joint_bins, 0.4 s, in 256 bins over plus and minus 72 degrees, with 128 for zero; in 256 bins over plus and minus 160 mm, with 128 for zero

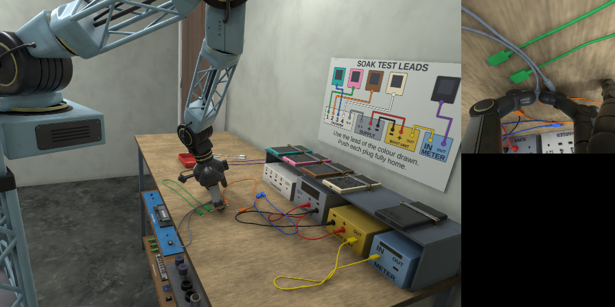R joints 64 62 40 136 44 -43 -139, 510 -216 7, 30 -17 -94, 63 77 7, 4, tips 0 -16 157, 30 118 162, 0 11 160, -30 113 166. Torso joints 621. Base. Camera -140 -821 489, 71 63 -32, 68 -73 7

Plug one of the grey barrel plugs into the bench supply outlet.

128 123 129 131 131 130 129 0 128 126 129 128 122 132 128 130 130 128 121 132 128 128 128 128
